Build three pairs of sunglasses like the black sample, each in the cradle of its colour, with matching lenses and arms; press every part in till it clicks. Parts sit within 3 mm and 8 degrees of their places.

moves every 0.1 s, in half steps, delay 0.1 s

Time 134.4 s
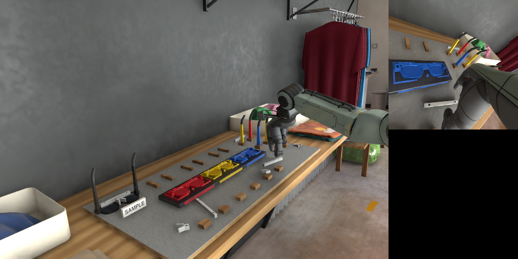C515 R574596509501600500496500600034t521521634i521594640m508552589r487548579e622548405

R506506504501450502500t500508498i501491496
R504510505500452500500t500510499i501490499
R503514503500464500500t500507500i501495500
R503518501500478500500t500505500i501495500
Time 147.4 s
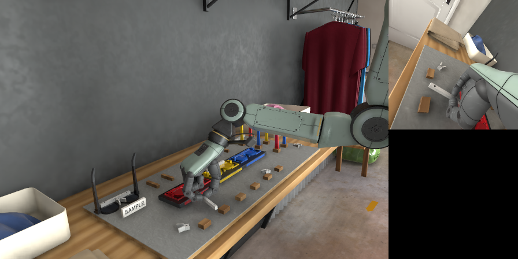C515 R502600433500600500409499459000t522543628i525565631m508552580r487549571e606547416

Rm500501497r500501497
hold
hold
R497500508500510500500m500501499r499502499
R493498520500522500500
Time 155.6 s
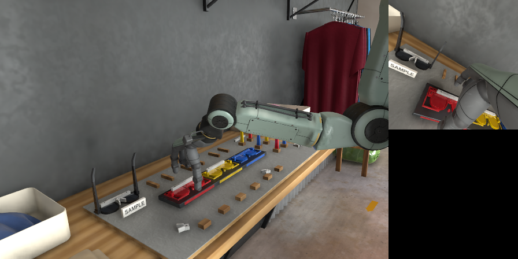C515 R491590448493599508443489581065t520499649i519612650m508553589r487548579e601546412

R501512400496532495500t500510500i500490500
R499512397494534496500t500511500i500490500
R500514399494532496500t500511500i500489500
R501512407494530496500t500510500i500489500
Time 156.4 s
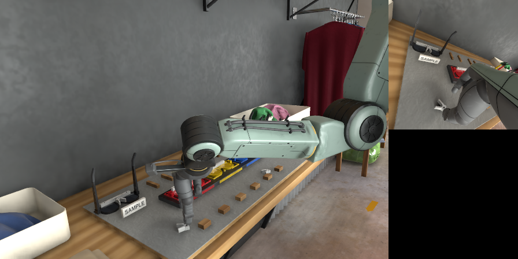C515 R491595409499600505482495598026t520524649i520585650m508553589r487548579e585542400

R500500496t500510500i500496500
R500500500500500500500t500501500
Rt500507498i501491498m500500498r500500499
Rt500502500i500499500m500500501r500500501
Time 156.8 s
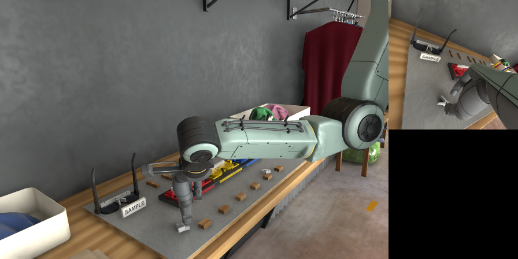C515 R491595407499600504484496599012t520534649i521577650m508553589r487548579e583541399

Rt500505499i500497499m499500500r500501500
R500504500t500498501i500504501m499500501r500500501
R501516502500502500500t500501500i500501500
R499528503t501507499i501494499m500500498r500500498
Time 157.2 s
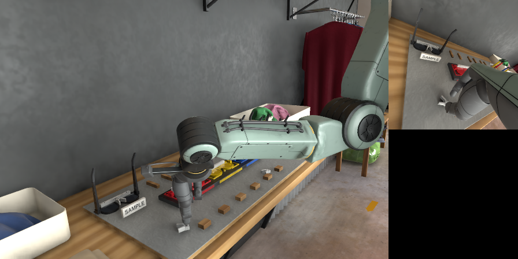C515 R491595407499600504484496599007t520537648i521573649m508553589r487549579e583541399

R498528501500502500500t500501500i500501500m500500501r500500499
R498524501t499498500i499503501m500500501r500500501
R500514500t499496501
Rr500500501
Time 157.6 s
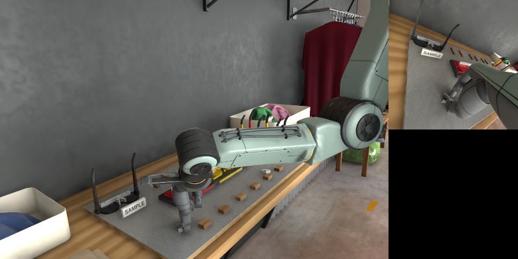C515 R491601407500600504486496599006t520539648i521574649m508553590r487548579e582541399

Rt500500501i500499500
Rt500503500i501496500
Rt500504500
Rt500505500i500496500
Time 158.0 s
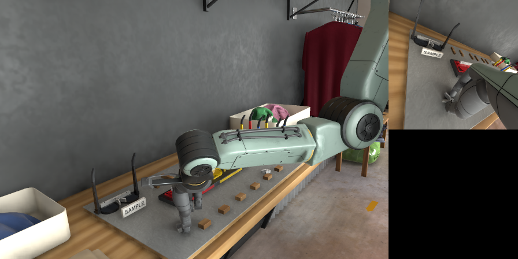C515 R491602407499600503486496599005t520539649i521574650m508553590r487548580e582541399

Rt500505500i500496500
Rt500506500i500498500
Rt500504499i500497499r500500499
Rt500508497i501494498m500500497r500500497
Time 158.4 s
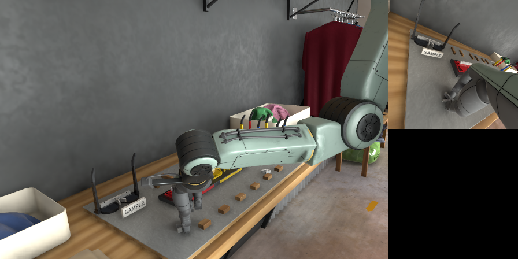C515 R491601407499600503486497599002t520541650i521571651m508553590r487548580e582541399

Rt501511496i502490497m500500496r500500496
hold
R501500502t501511497m500500496r500500497
R501494502i501491497m500500496r500500497
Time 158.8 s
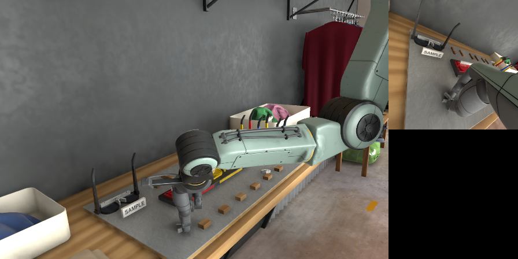C515 R491602407499600503486497599000t520542649i522570650m508553586r487548576e582541399

R501484502t501509497i501492497m500500496r500500497
R500472500t500506498i500495498m500500496r500501497
R500466500t500505499i500496499m500500496r500501497
R500476500m500500498r500501498
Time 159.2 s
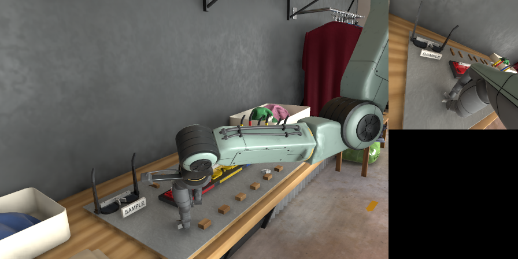C515 R491598407499600504486496599000t519542649i522570650m508553581r487549573e583541399

Rt501505499
Rm500500501r500501501
hold
R500500500500498500500
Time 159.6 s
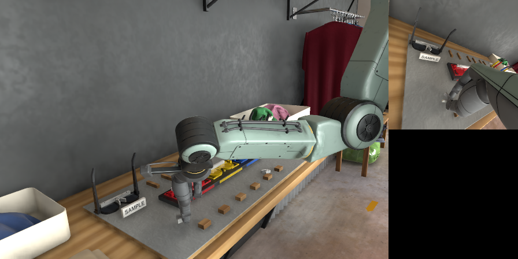C515 R491595407499600504486496599001t519542649i521571650m508553579r487550571e583541399

R500500506500492500500
R500498517500482500500
R501498530500464500500
R501496539498450501500
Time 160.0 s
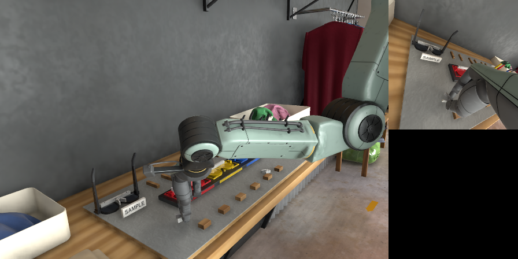C515 R491595409500600504479496598001t519542649i521571650m508553580r487550572e585542400

R502496547500442500500i501494498
R501496551501436502500t501507498i501493498r500500499
R502496549501438502500t501508498i501492498m500500498r500500498
R502498542501444502500t501509497i501491497m500500497r500501497
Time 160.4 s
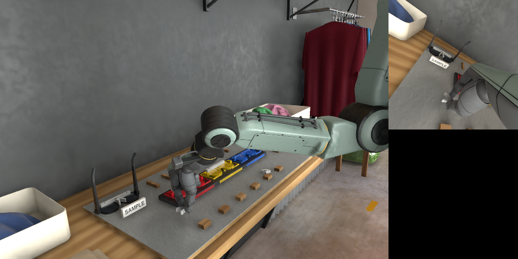C515 R491594418499600503440497580000t519542649i521570650m508553580r487551572e598546407

R501498540499448503500t501511497i502490497m500501497
R501498540498450501500r500501498
R501498539500452500500m500500499
R500498537501454502500m500500499
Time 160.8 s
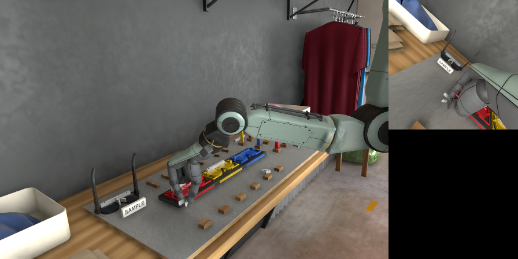C515 R491594428498600501413498549000t519543649i522570650m508554577r487552568e606547411

R501498539501454502500
R501496539500454500500
R500496537500454500500
R500498537500452500500
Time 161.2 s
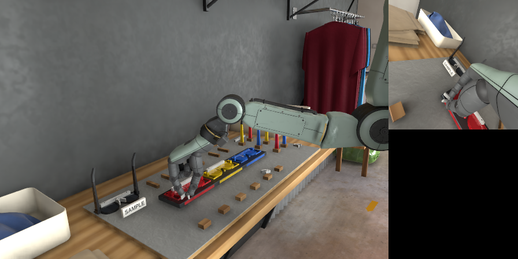C515 R491593436497600500401497516000t519543649i522570650m508554576r487552568e606547413

R501498539500450500500
R499496541500448500500
R500496543500446500500
R501496545500444500500
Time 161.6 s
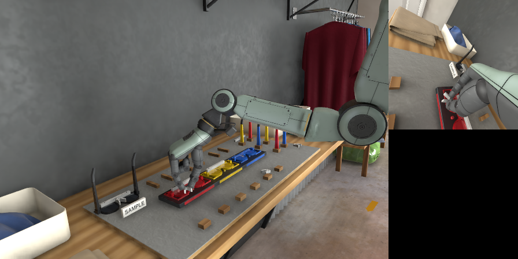C515 R491593444497600499403497478000t519543649i522570650m508554576r487552568e598546420

R499498546500444500500
R499496541500448500500
R499496530500462500500
R501498519500476500500
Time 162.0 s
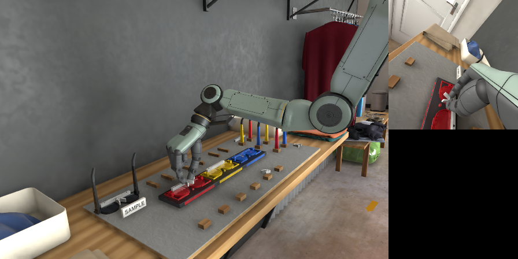C515 R491592454497600498420496440000t519543649i522570650m508554576r487552568e586540431

hold
Rt502508498i501492498r500500499
Rt502504499i500495499r500499500
Rm500499502r500499502
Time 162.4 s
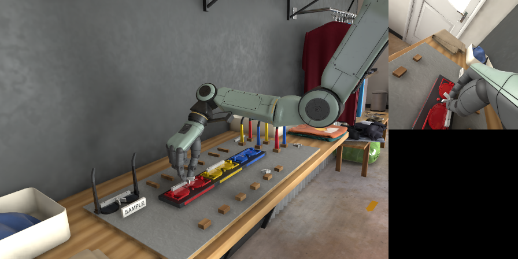C515 R491592456497600497427496432000t519543649i522570650m508554576r487552568e583538434

R500504500m500499503r500499503
R499514498499504498500m500499503r500499503
R501520497499506498500i501495498m500500503
R501514497
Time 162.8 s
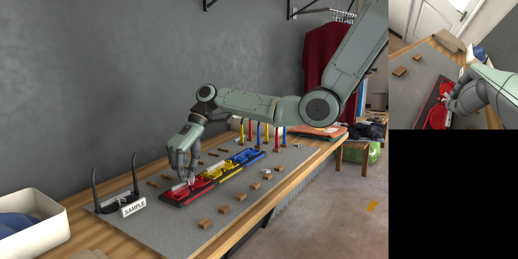C515 R491593456498600497426496433000t520542649i521571651m508553579r487550570e583538434

R500508500
R500506500
R500506500
hold
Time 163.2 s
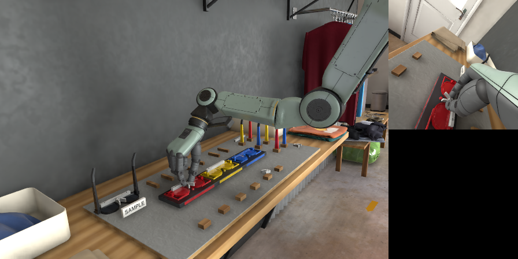C515 R491596456498600497425496434001t520542649i522571650m508553581r487550571e583539434

Rt500506498i501494498
Rt500507498i501493498m500500499
Rt500508498i501492498m500500498r500501499
Rt500505499i500495499
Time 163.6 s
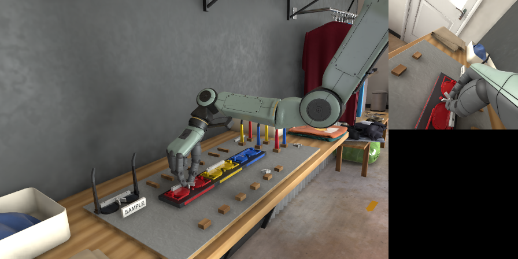C515 R491596456498600497425496434000t520542649i522570650m508553580r487550571e583539434

Rt500501500i500499500m500500501r500499500
Rt500499500i500501500r500499501
hold
Rt500499500i500501500
Rt500499500i500501500
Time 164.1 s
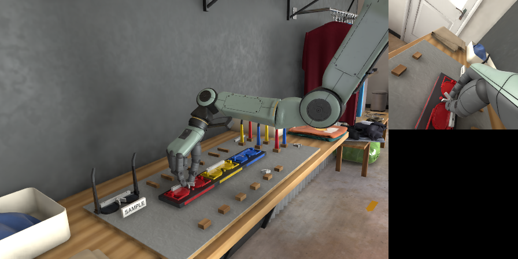C515 R491596456498600497425496434003t520541649i521571650m508553580r487550571e583539434

Rt501496500i500504500
Ri500505499
Rt500497500i499503500m500500501r500500501
Rm500500503r500499505
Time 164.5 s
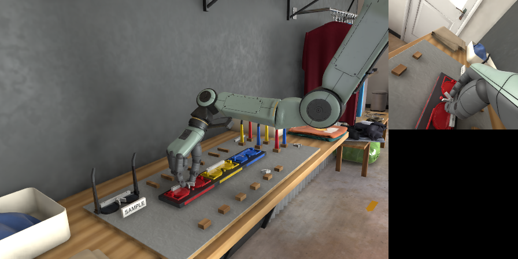C515 R491596456498600497425496434008t521537649i521575650m508553581r487550571e583539434

R500496500r500499506
R500486500m500500503r500499506
R503478501502500499500m500500503
R507480508503500497500r500500502
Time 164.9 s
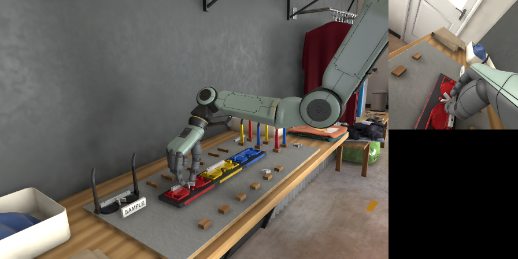C515 R491594456498600497425497434009t520536649i521576650m508553584r487548578e583539434

R510488515506500493500m500500503
R512496519506500493500m500500503r500500501
R510498515504500494500
R507500508503500497500m500500502
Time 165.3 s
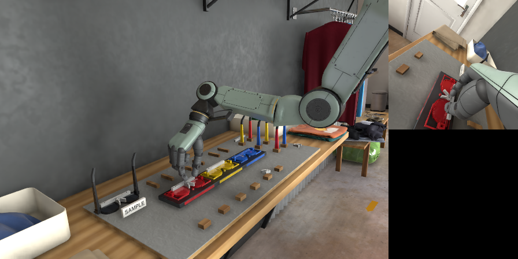C515 R494592459502600501425502434009t520536649i521576650m508553588r487548579e583538434

hold
hold
R500506500
R500514500
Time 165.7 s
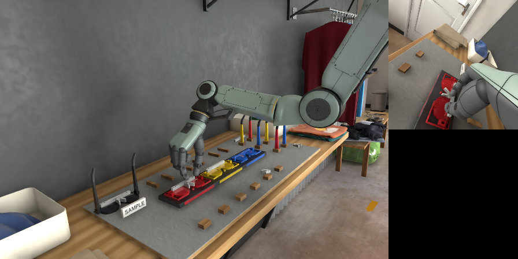C515 R494592460503600502425503434009t520536649i521576650m508553589r487548580e583538434

R502518499
R502520499
R506526498
R508534499
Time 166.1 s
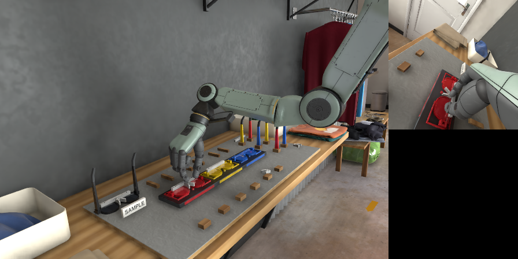C515 R494594459501600502425502434008t520536649i521574650m508553589r487548580e583538434

Ri499503501
R509532501
Ri499504501
hold
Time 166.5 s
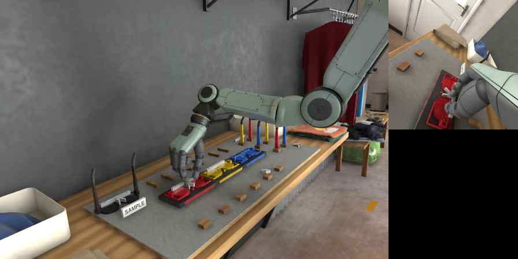C515 R494594459500600501425501434008t520536649i521574649m508553589r487548580e584538434

Ri499505502
hold
R506528500i499505502
R504516500i499506502
R503500501
R501482502
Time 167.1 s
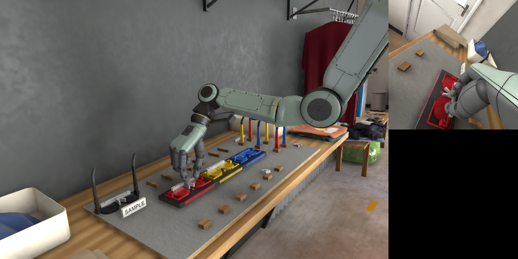C515 R494594459501600501425501434009t520536649i521576650m508553589r487548580e584539434

R499466503
R507464517502506499500t499496500i500502499
R516474534500512500500i500501499
R527480562500522500500i500500499
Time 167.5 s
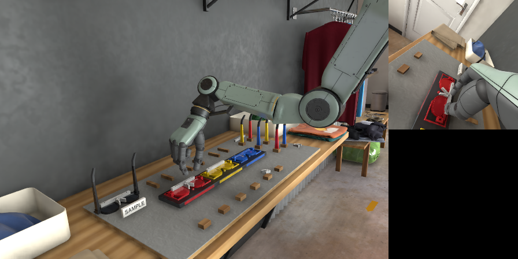C515 R495588462502600502423503437013t520534649i520580651m508553589r487548580e583538435

R534482585500528500500
R539482596498532501500
R541478602498536501500
R543478601501536502500
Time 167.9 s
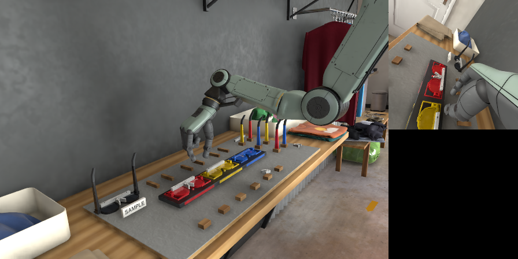C515 R503583481502600500411502455015t519533649i520579650m508553589r487548580e587538439

R543480601501534502500
R546480602500534500500
R546480602500536500500
R547480600503536501500
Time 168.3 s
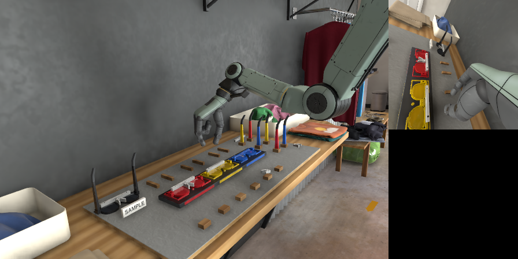C515 R513578503501600499402500481015t519532649i520579650m508553589r487548580e591537446

R550480596503536501500
R555478594503536501500
R559480593501534502500
R563480591501534502500
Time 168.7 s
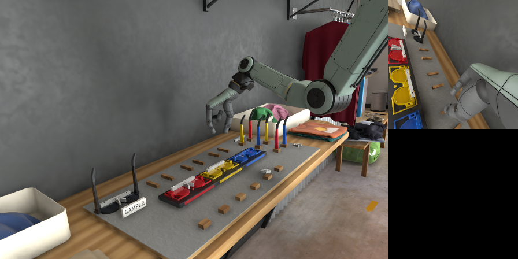C515 R522575522499600499400499505015t519532649i520579650m508553589r487548580e595535453

R565478590503536501500
R569480584503536501500
R570480584503536501500
R572480583503534501500
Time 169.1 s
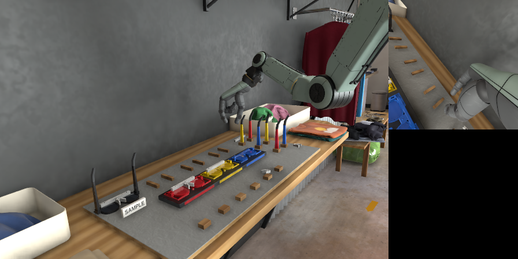C515 R539570545497600500406497535015t519532649i520579650m508553589r487548580e600533460

R572480583502534499500
R572480581502536499500
R572480581503536501500
R567484576503532501500
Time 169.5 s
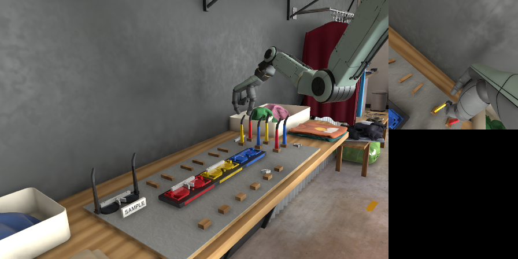C515 R555565563497600501419497559015t519532649i520579650m508553589r487548580e604529467

R560488568504528500500
R541500548504520499500
R523510525502512499500
R509508511502506499500
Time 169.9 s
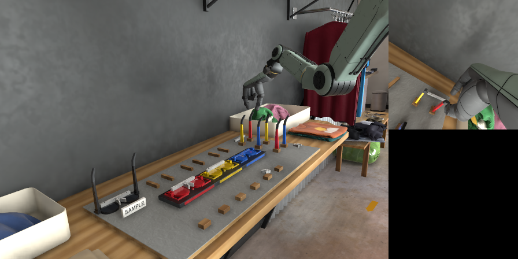C515 R566564576497600503431495573015t519532649i520579650m508553589r487548580e608526473

hold
hold
R499500498500500500500
R498502501
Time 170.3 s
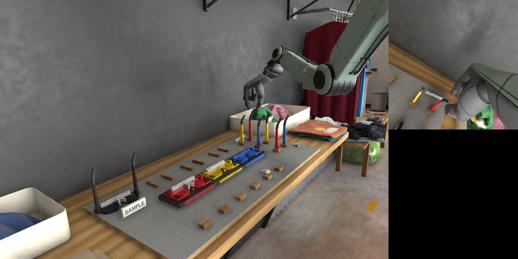C515 R567565577497600504433495574015t519532649i520579650m508553589r487548580e608525473

R494514502
R491528504502500499500
R490540506
R490546506
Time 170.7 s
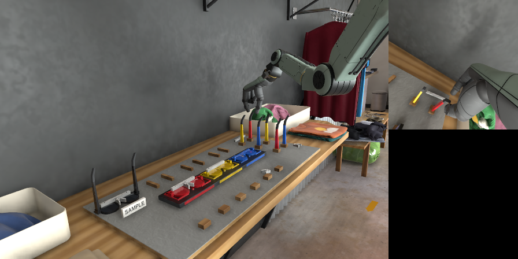C515 R566568578497600504433495574015t519532649i520579650m508553589r487548580e607525473

R491544506
R493540505
R495534504
R496526501
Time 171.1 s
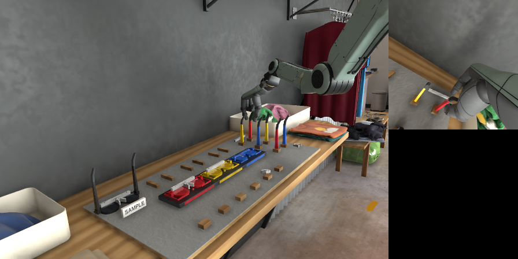C515 R564578579497600504433495574015t519532649i520579650m508553589r487548580e607525474

R498514501
hold
hold
Rt500504500i500498500
Rt500507500i500495500
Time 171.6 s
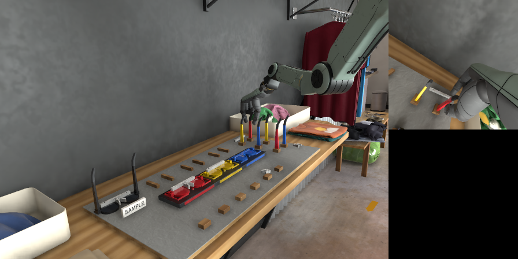C515 R564581579497600504433495574015t519532649i520579650m508553589r487548580e606525474

Ri500495500
Rt500506500i501494500
Rt500506500i501494500
Rt500506500i501494500
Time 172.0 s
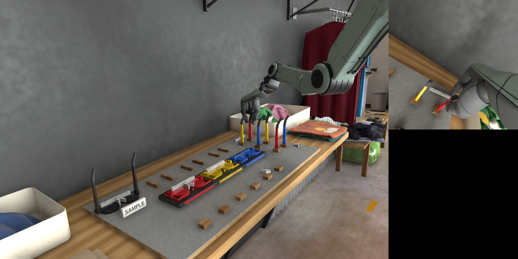C515 R564581579497600504433495574005t519540649i521574650m508553589r487548580e606525474

Rt500506500i501494500
Rt500504499i500496499
Rt501511496i501490496m500500498r500500498
Rt502518493i503483493m500500496r500500496
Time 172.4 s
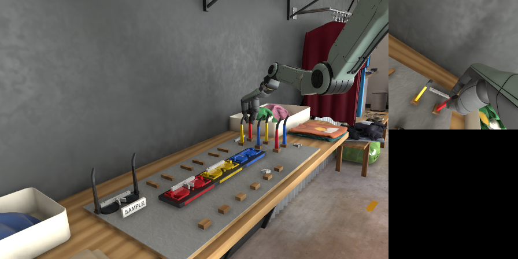C515 R564581579497600504433495574000t519544650i521569651m508553589r487548580e606525474

Rt502520492i503481492
R500492500m500500496r500500496
R500484500m500500496r500500497
R500478500m500500496r500500497
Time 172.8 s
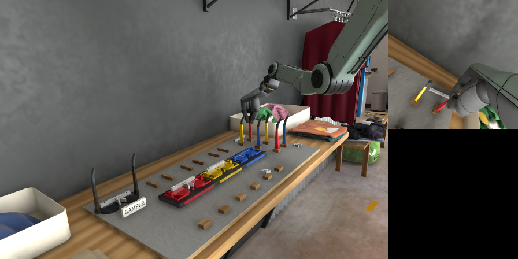C515 R564580579497600504433495574000t519545648i522568650m508553584r487549575e606525474

R500476500m500500496r500501497
R500474500
R500478500m500500497r500501497
R500486500m500500497r500501497
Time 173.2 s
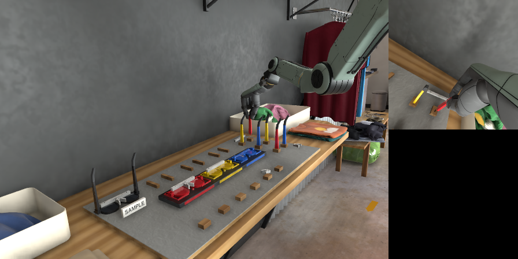C515 R564574579497600504433495574000t519545648i522568650m508553580r487549571e606525474

hold
Rt503519493m500501497r500501498
hold
R500496500
R499484496
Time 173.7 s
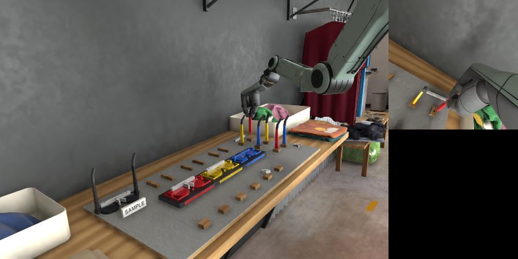C515 R564574579497600504433495574000t519545648i522568650m508554576r487551568e606525474

R497470488
R495462461
R492460432
R487472408
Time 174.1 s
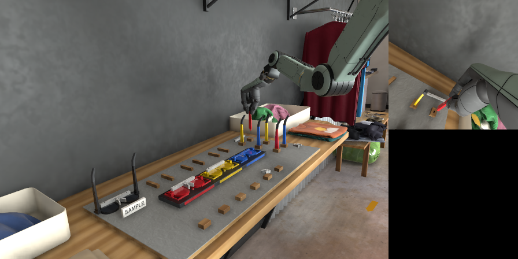C515 R563568576497600505433495574000t519545648i522568650m508554575r487551568e606527471

R484488390498500501500
R484500379
R483502378
R480502376
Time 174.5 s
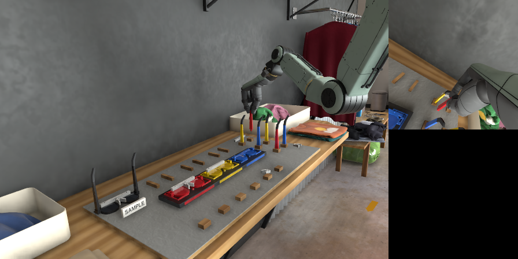C515 R560564553496600505433494574000t519545648i522568650m508554575r487551568e607538453

R476502376496498501500
R466502378
R455502382
R444502389
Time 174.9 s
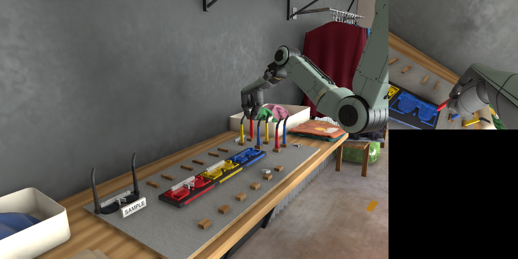C515 R555564526496600505433494574000t519545648i522568650m508554575r487551568e610545432

R433500393
R423500400496498501500
R415502407
R410502416
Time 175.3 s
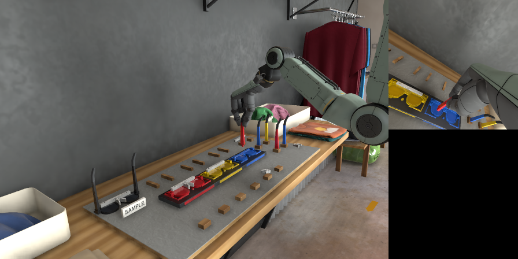C515 R540564502496600504433494574000t519545648i522568650m508554575r487551568e612547419

R405500420496500501500
R403500420
R403502420
R411510428
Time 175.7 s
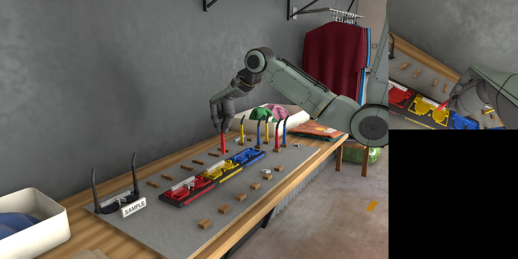C515 R520564484496600502433495574000t519545648i522568650m508554575r487551568e608547418

R421522437
R445532455
R474534478
R491524493
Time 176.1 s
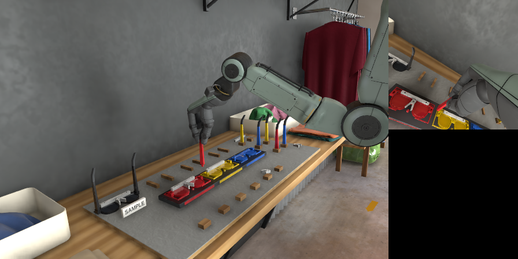C515 R503569470496600502433495574000t519545648i522568650m508554575r487551568e602546418

hold
R503502501
hold
hold
